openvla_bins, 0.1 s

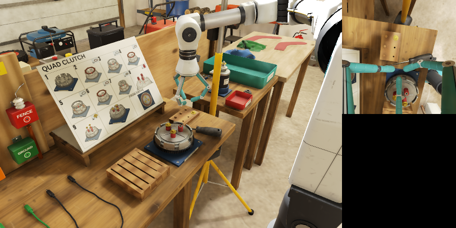R 64 -32 964, 3 82 57, 51 48 -72, 25, tips 0 -19 167, 17 9 167, -17 10 167. Base. Camera 591, 0 -84 -54

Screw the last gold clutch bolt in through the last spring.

132 129 140 128 105 112 37 128 128 128 128 128 128 128 128 128 128 128 128
